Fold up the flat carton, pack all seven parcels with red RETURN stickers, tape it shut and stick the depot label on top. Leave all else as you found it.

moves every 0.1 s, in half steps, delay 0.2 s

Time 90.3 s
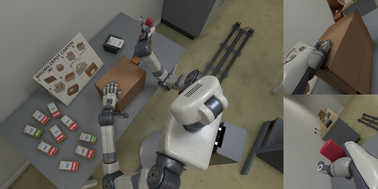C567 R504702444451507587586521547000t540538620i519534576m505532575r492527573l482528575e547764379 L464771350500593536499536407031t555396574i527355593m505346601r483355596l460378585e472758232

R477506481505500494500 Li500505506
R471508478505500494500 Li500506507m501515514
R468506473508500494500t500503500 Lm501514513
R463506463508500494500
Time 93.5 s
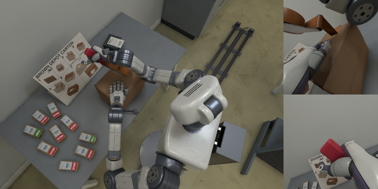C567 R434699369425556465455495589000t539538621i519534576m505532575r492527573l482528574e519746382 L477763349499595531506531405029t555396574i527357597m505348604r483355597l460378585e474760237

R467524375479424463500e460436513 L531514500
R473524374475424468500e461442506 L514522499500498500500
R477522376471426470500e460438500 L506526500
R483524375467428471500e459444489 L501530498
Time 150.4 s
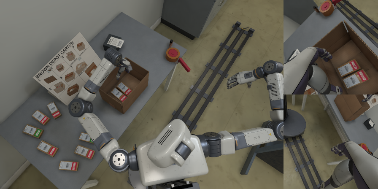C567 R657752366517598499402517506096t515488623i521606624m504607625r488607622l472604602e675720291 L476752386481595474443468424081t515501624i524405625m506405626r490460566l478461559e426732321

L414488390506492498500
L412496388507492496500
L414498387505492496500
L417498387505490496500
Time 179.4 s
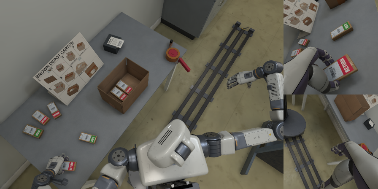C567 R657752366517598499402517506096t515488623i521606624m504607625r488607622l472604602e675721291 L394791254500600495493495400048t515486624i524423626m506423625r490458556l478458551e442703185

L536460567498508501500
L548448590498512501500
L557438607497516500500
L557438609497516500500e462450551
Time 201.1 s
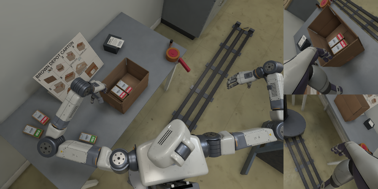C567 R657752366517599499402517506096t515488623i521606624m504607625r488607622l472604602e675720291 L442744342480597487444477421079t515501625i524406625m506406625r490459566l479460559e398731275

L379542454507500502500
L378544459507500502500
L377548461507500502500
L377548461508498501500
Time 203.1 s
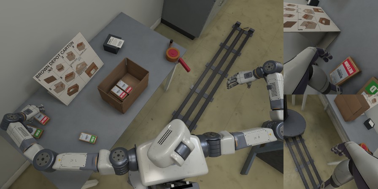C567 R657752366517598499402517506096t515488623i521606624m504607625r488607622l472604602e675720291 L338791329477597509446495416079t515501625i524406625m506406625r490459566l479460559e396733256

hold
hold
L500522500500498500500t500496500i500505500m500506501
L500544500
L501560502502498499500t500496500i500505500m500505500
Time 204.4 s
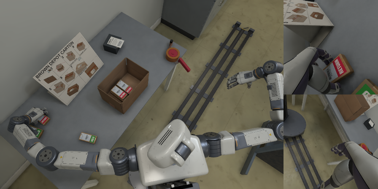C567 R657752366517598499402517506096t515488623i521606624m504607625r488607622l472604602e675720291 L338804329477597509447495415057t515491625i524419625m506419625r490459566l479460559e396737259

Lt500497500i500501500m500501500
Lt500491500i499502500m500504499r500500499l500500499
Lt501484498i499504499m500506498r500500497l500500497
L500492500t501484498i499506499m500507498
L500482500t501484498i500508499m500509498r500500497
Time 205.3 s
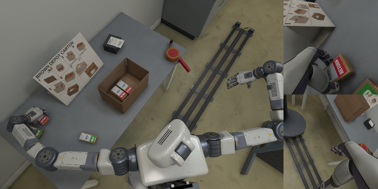C567 R657752366517598499402517506096t515488623i521606624m504607625r488607622l472604602e675720291 L338801329477597509447495415051t515488624i524422625m506422625r490459562l479460556e396736258

L500466500r500499497l500500498
L500486500
Lr500499498l500499498
hold
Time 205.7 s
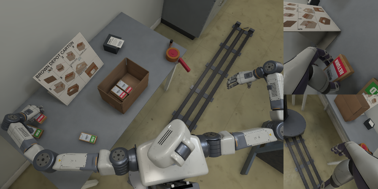C567 R657752366517598499402517506096t515488623i521606624m504607625r488607622l472604602e675720291 L338792329477597509447495415051t515489624i524422625m506422625r490459559l479459553e396733255

Lr499499499
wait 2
L515490495
L532476491499500498500
L561452482
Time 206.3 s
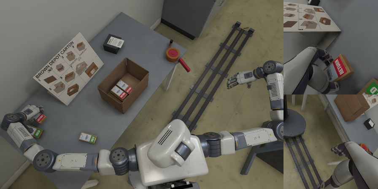C567 R657752366517598499402517506096t515488623i521606624m504607625r488607622l472604602e675720291 L338791329477597509447495415051t515489624i524422625m506422625r490458556l478458551e396733256

L584436475497502497500
L602424468496502495500e515458403
L605422468496502495500
L610420472496502495500
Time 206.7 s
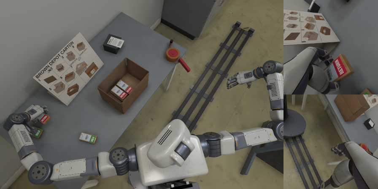C567 R657752366517598499402517506096t515488623i521606624m504607625r488607622l472604602e675720291 L351782325478597508447494416051t515489624i524422625m506422625r490458556l478458551e396727243

L612422478496502495500
L616428491495502494500
L620434505495502494500
L622442522496502493500
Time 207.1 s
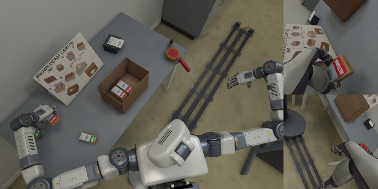C567 R657752366517598499402517506096t515488623i521606624m504607625r488607622l472604602e675720291 L373767320480598505446494416051t515489624i524422625m506422625r490458556l478458551e401721227

L621450534498502494500
L620452539496502495500
L623452539496502495500
L624452541495502494500
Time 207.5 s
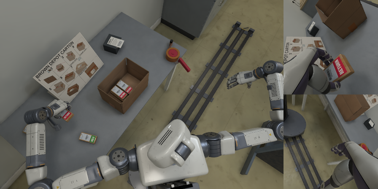C567 R657752366517598499402517506096t515488623i521606624m504607625r488607622l472604602e675720291 L397755324484599503444493417051t515489624i524422625m506422625r490458556l478458551e402719225

L622452541
L621454543496502495500
L620456548498502494500
L616466561496502493500e489536644
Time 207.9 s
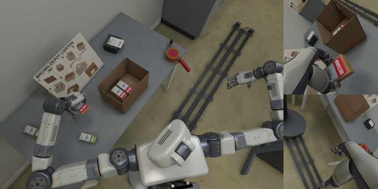C567 R657752366517598499402517506096t515488623i521606624m504607625r488607622l472604602e675721291 L422746332486599500443492418051t515489624i524422625m506422625r490458556l478458551e398723237

Re500502500 L612476575495500494500e505526656
L604488590496500495500
L596494600496502495500
L593498605496502495500
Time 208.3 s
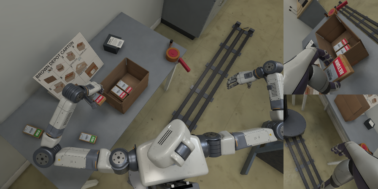C567 R657752366517598499402517506096t515488623i521606624m504607625r488607622l472604602e675720291 L444740344490599497442492419051t515489624i524422625m506422625r490458556l478458551e396730264

L590500605496502495500
L591502604497502497500
L586508597499502496500e564492606
Re500500500 L570538579499502496500
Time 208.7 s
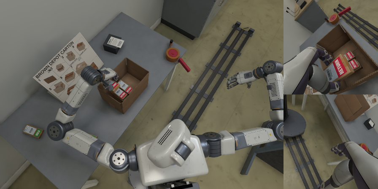C567 R657752366518598499402518506096t515488623i521606624m504607625r488607622l472604602e675721291 L463739365493600494441491420051t515489624i524422625m506422625r490458556l478458551e404732294

L544572554
L521602527
L504616507
L497628500
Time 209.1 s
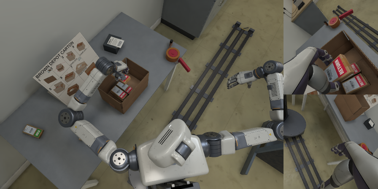C567 R657752366517598499402517506096t515488623i521606624m504607625r488607622l472604602e675721291 L476748379494600493440491421051t515489624i524422625m506422625r490458556l478458551e414733309

L497630500
L500614500
L500590500
L500562500
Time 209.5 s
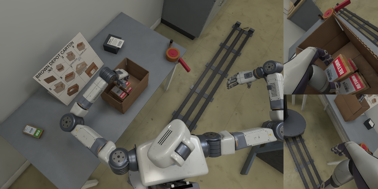C567 R657752366517598499402517506096t515488623i521606624m504607625r488607622l472604602e675721291 L476773380495600493440491420051t515489624i524422625m506422625r490458556l478458551e413745305

L499546498
L500530500
L500520500
L500512500
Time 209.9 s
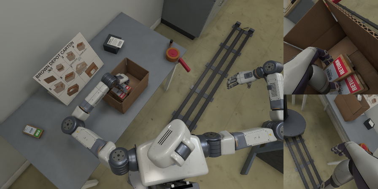C567 R657752366517598499402517506096t515488623i521606624m504607625r488607622l472604602e675721291 L476785380495600494440492421051t515489624i524423625m506423625r490458556l478458551e413751302

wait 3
Lt500490499i499505499m500505499
Lt500498500i500501500m500501500
Lt500501500i500498500m500498500
Lt500503500i500496500m500496500
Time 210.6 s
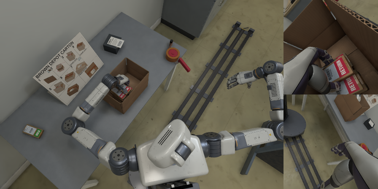C567 R657752366517598499402517506096t515488623i521606624m504607625r488607622l472604602e675721291 L476787380495600494440492420052t515490624i524423625m506423625r490458556l478458551e413752301

Lt500505500i500492500m500493500r500500501l500500501
Lm500493500r500501502l500501501
Lt500499500r500502506l501502505
Lr500500504l500501503
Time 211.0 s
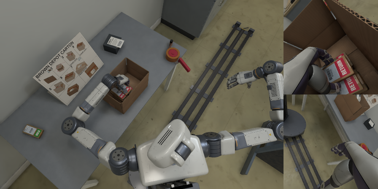C567 R657752366517598499402517506096t515488623i521606624m504607625r488607622l472604602e675721291 L476788380495600494440492420059t515493624i524418625m506419625r490458557l478458551e413752301

Lr500500503l500501502
Lr500500502l500500502
L500496500
L500486500r500500502
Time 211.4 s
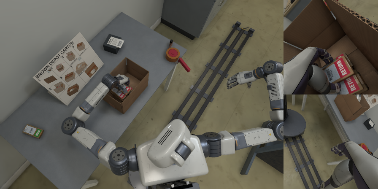C567 R657752366517598499402517506096t515488623i521606624m504607625r488607622l472604602e675721291 L476788380495600494440492420063t515493624i524414625m506414625r490459562l478460555e413752301

L500466500r500500502l500500502
L500430500r500500502
L500400500r500500502
L501378502l501500501e504446526
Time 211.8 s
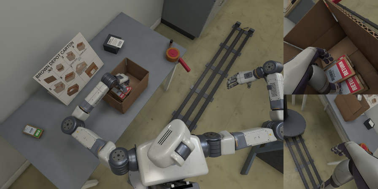C567 R657752366517598499402517506096t515488623i521606624m504607625r488607622l472604602e675721291 L476783380495600494440492420063t515492624i524414625m506414625r490459564l478460558e413751302

L502374499r500501501e506438529
L500376500
L500388500
L500416500
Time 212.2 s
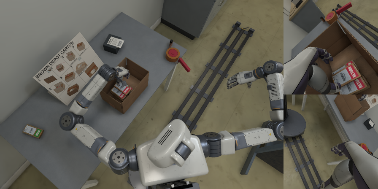C567 R657752366517598499402517506096t515488623i521606624m504607625r488607622l472604602e675721291 L476760380495600494440492420063t515492624i524414625m506414625r490460566l479460559e413742306

L500448500
L500478500
hold
hold
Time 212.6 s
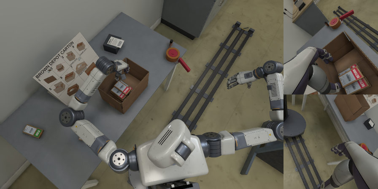C567 R657752366517598499402517506096t515488623i521606624m504607625r488607622l472604602e675721291 L476745380495600494440492420063t515492624i524414625m506414625r490460566l479460559e415734310

hold
hold
L500500500
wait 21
R500496500e500496500 L500496500
R500486500e499482498 L500486500e500482500
R500470500e500474500 L500470500e500470500
R500456500e500468503 L499456498e501458502
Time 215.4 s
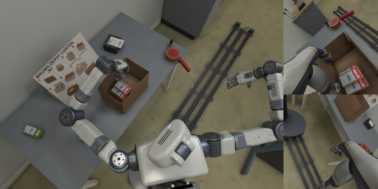C567 R657752366517598499402517506096t515488623i521606624m504607625r488607622l472604602e675721291 L476744380495600494440492420063t515492624i524414625m506414625r490460566l479460559e415733310

R500446500e500466506 L500444500e503452503
R500450500e500460503 L500450500e501452502
R500456500e500458500 L500456500e501456502
R500460500e500456500 L500460500e500458500
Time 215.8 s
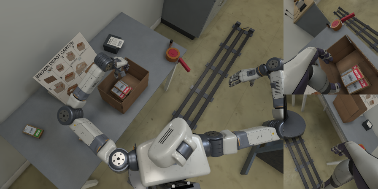C567 R657744366517598499402517506096t515488623i521606624m504607625r488607622l472604602e675715292 L476736380495600494440492420063t515492624i524414625m506414625r490460566l479460559e416726311

R500458500e500456500 L500458500e500458500
R500456500e500456500 L500458500e500456500
R500456500e500454500 L500458500e500456500
R500458500e500454500 L500456500e500454500
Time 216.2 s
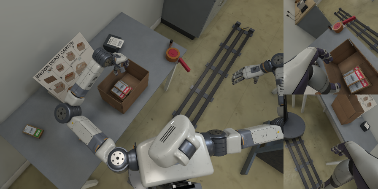C567 R657735366517598499402517506096t515488623i521606624m504607625r488607622l472604602e675707292 L476727380495600494440492420063t515492624i524414625m506414625r490460566l479460559e416717311

R500460500e500454497 L500460500e500458500
R500468500e500448494 L500468500e499462498
Re500460494 L500484500e499478498
hold
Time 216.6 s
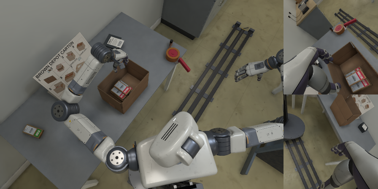C567 R657726366517598499402517506096t515488623i521606624m504607625r488607622l472604602e675698292 L476719380495600494440492421063t515492624i524414625m506414625r490460566l479460559e416708311

hold
hold
hold
hold
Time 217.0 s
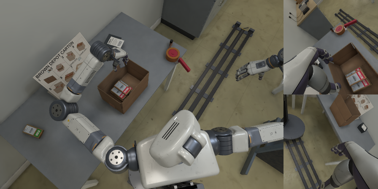C567 R657725366517598499402518506096t515488623i521606624m504607625r488607622l472604602e675693291 L476717380495600494440492420063t515492624i524414625m506414625r490460566l479460559e415706310

B500500502
B501499507
B503497517
B505495527
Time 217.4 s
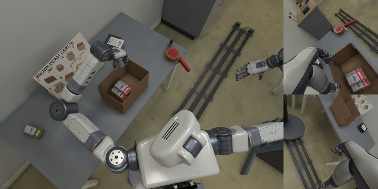C567 R656724366517598499402517506096t515488623i521606624m504607625r488607622l472604602e675693291 L475717379495600494440492420063t515492624i524414625m506414625r490460566l479460559e415706310

B506493538
B507492547
B509490556
B510488563
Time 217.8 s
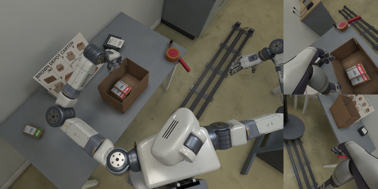C567 R648725378517598500402517497096t515488623i521606624m504607625r488607622l472604602e673693303 L466717376495600493447492415063t515492624i524414625m506414625r490460566l479460559e413706303

B510486570
B510484576
B510483579
B509481582
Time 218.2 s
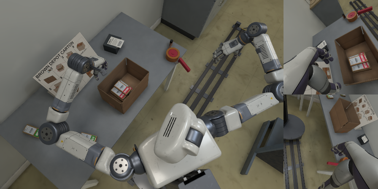C567 R626725401517598503404517479096t515488623i521606624m504607625r488607622l472604602e665693330 L448717365497600492464492407063t515492624i524414625m506414625r490460566l479460559e409706285

B508480585
B508479587
B507479586
B504480582
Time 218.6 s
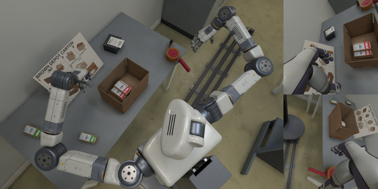C567 R595724423516598507411517457096t515488623i521606624m504607625r488607622l472604602e650693363 L430717346498600492487492401063t515492624i524414625m506414625r490460566l479460559e411706260

B503481579
B502482574
B501483568
B500485561
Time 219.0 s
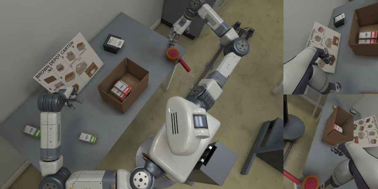C567 R561724436514598511424517438096t515488623i521606624m504607625r488607622l472604602e628693391 L419717323500600492510492401063t515492624i524414625m506414625r490460566l479460559e420706234

B499488553
B499490545
R500498498 B499492535
B499494525
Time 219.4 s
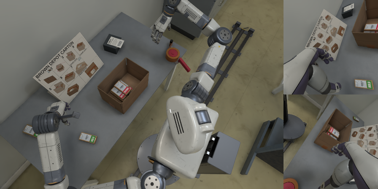C567 R536725440512598513435517426096t515488623i521606624m504607625r488607622l472604602e608693407 L415717305502600492527492404063t515492624i524414625m506414625r490460566l479460559e432706216

B499497515
hold
hold
hold
